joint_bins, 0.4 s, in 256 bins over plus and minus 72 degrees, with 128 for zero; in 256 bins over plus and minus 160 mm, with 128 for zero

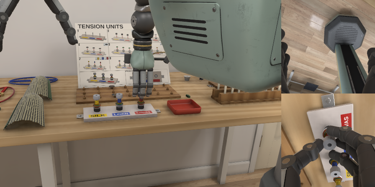R joints 111 20 -129 111 -54 8 26, 470 -103 72, 0 1 -100, -88 48 1, 16, tips 0 -15 144, 23 7 144, 0 19 147, -23 7 144. L joints 147 53 -123 140 -75 32 -99, 361 245 282, 0 0 -100, 0 -100 0, 126, tips 0 76 145, 23 -74 147, 0 -74 147, -23 -74 147. Torso joints 706. Base. Camera -178 380 356, 76 -56 -34, -59 -81 2

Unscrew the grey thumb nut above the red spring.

128 128 128 128 128 128 42 2 128 126 129 128 128 128 128 128 128 128 128 128 128 128 128 128 128 128 128 255 128 128 128 128 128 128 128 128 128 128 128 128 127 128 128 128
